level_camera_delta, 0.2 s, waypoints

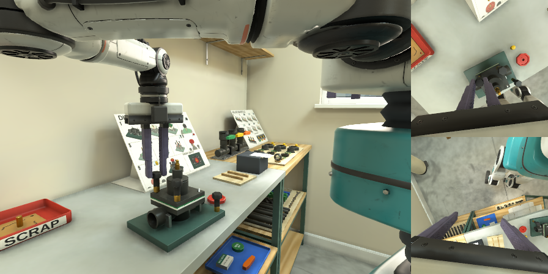R 436 -37 716, 0 100 0, -86 0 -51, 128. L -121 157 534, 0 100 0, 86 0 51, 24. Base. Camera 1113, 0 13 99, 100 0 0

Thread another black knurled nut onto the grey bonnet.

R500500500 L500501498500535500515 B500500500
